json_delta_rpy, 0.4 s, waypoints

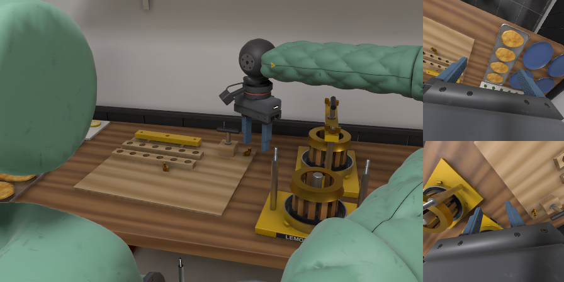R 749 -214 144, -1 0 -100, 64 76 0, 50. L 697 377 317, 0 0 -100, 0 100 0, 110. Camera -158 -247 582, 89 14 -43, 15 -99 -2

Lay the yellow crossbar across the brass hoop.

{"right": {"position": {"x": 105.2, "y": 123.3, "z": -24.2}, "rotation": {"roll": -0.1, "pitch": -0.4, "yaw": -25.3}}, "left": {"position": {"x": 0.4, "y": 0.8, "z": -0.6}, "rotation": {"roll": -0.1, "pitch": 0.0, "yaw": 0.0}}}
